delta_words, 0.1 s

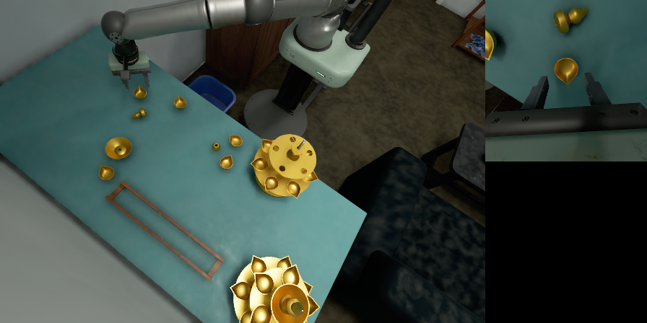R -255 737 577, -1 100 1, -97 -1 -24, 54. Camera 808, 13 91 39, 99 -15 0

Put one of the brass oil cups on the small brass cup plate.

R down 3 near 1 tipaway 0
